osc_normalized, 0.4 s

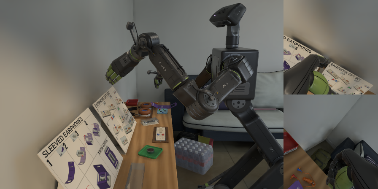R 474 -624 140, 4 -9 -100, 31 -95 9, 0, tips 18 39 106, 19 51 108, 6 44 73, -10 40 65, -21 39 59. L 553 289 433, 26 -84 -48, -81 -46 36, 96, tips 15 12 123, 21 -106 124, 4 -106 125, -13 -107 122, -28 -104 102. Base. Camera 310 1217 567, 15 -96 -25, -99 -15 -3

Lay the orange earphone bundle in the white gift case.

[0.008, 0.013, -0.119, 0.040, 0.011, -0.014, 0.95, -0.002, -0.057, 0.010, -0.012, 0.077, 0.007, 0.000, 0.000, 0.006, 0.000, 0.000, 0.009, 0.000, 0.000, 0.000, 0.000, 0.000, 0.000, 0.000, 0.000, 0.000, -1.00, 0.000, 0.000, 0.000, 0.000, 0.000, 0.000, 0.000, 0.000, 0.000, 0.000, 0.000, 0.000, 0.000, 0.000, 0.000, 0.000, 0.000, 0.000]
